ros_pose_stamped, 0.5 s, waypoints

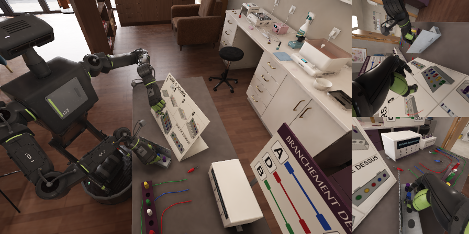R 542 39 64, 21 44 -87, 90 -43 0, 13, tips 15 28 124, 16 67 126, 7 44 68, -10 41 60, -22 41 54. L 461 243 178, 53 22 -82, -37 93 1, 24, tips 15 -20 124, 15 -74 126, 7 -43 74, -10 -40 66, -21 -39 59. Base. Camera 804 -276 842, -29 58 -76, 89 45 0
right_pose: {position: {x: 0.5421, y: 0.0389, z: 0.0642}, orientation: {x: -0.819, y: -0.515, z: -0.216, w: 0.136}}
right_gripper: {position: 0.0127}
right_thumb: {thumb_x: 0.0153, thumb_y: 0.0276, thumb_z: 0.1242}
right_index: {index_x: 0.0157, index_y: 0.0668, index_z: 0.1257}
right_middle: {middle_x: 0.0066, middle_y: 0.0437, middle_z: 0.0676}
right_ring: {ring_x: -0.0099, ring_y: 0.0412, ring_z: 0.0604}
right_little: {little_x: -0.0220, little_y: 0.0408, little_z: 0.0545}
left_pose: {position: {x: 0.4607, y: 0.2426, z: 0.1777}, orientation: {x: -0.182, y: 0.937, z: 0.059, w: 0.292}}
left_gripper: {position: 0.0241}
left_thumb: {thumb_x: 0.0148, thumb_y: -0.0196, thumb_z: 0.1242}
left_index: {index_x: 0.0153, index_y: -0.0742, index_z: 0.1255}
left_middle: {middle_x: 0.0066, middle_y: -0.0432, middle_z: 0.0743}
left_ring: {ring_x: -0.0098, ring_y: -0.0404, ring_z: 0.0658}
left_little: {little_x: -0.0210, little_y: -0.0387, little_z: 0.0593}
base: {forward: 0.0000, left: 0.0000, turn_left: 0.000}

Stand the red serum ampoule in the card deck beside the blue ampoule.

right_pose: {position: {x: 0.5458, y: 0.0057, z: 0.0898}, orientation: {x: -0.820, y: -0.513, z: -0.211, w: 0.142}}
right_gripper: {position: 0.0168}
right_thumb: {thumb_x: 0.0143, thumb_y: 0.0245, thumb_z: 0.1242}
right_index: {index_x: 0.0147, index_y: 0.0690, index_z: 0.1257}
right_middle: {middle_x: 0.0064, middle_y: 0.0440, middle_z: 0.0732}
right_ring: {ring_x: -0.0099, ring_y: 0.0411, ring_z: 0.0655}
right_little: {little_x: -0.0221, little_y: 0.0404, little_z: 0.0585}
left_pose: {position: {x: 0.4606, y: 0.2422, z: 0.1778}, orientation: {x: -0.181, y: 0.937, z: 0.060, w: 0.292}}
left_gripper: {position: 0.0242}
left_thumb: {thumb_x: 0.0150, thumb_y: -0.0198, thumb_z: 0.1243}
left_middle: {middle_x: 0.0065, middle_y: -0.0433, middle_z: 0.0736}
left_ring: {ring_x: -0.0098, ring_y: -0.0404, ring_z: 0.0659}
left_little: {little_x: -0.0206, little_y: -0.0387, little_z: 0.0593}
base: {forward: 0.0001, left: -0.0002, turn_left: 0.000}
